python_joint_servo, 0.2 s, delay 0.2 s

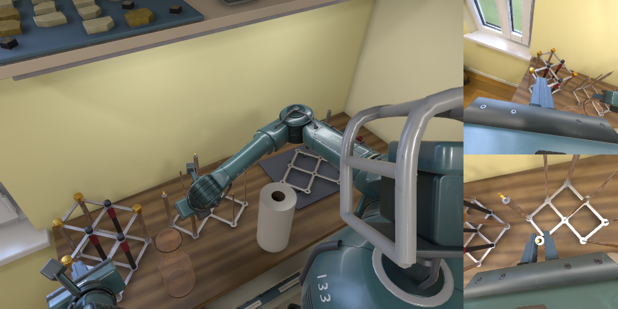R joints 87 28 -98 101 -123 86 101, 527 -116 145, 45 -19 -87, -40 -92 -1, 14. L joints 88 67 -82 124 50 -50 -128, 537 205 317, 82 -30 -49, -34 -94 1, 0. Torso joints 326. Base. Camera 123 308 906, 38 -62 -69, -85 -52 -1
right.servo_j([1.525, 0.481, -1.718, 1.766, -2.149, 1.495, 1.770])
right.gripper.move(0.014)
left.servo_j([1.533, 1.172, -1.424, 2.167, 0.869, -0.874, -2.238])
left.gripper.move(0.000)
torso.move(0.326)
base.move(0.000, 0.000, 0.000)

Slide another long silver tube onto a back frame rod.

right.servo_j([1.526, 0.477, -1.718, 1.760, -2.142, 1.500, 1.763])
right.gripper.move(0.029)
